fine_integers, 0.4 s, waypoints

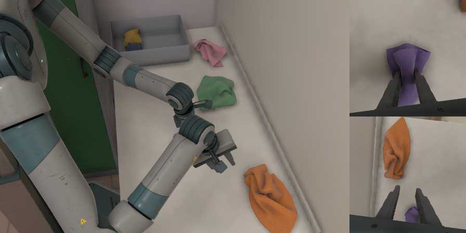R 571 -329 170, 42 13 -90, -91 6 -42, 40. L 558 -105 26, 22 0 -98, -12 -99 -3, 32. Base. Camera 258 -855 1029, 20 65 -73, 95 -30 -1
57052,-32916,17047,-18925,19541,-2900,3959,55848,-10483,2646,-31023,1878,-3416,3249,0,0,0

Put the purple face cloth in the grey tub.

57075,-32906,17025,-18929,19544,-2896,3959,55795,-10468,2282,-31011,1873,-3405,2249,-2,-9,-1
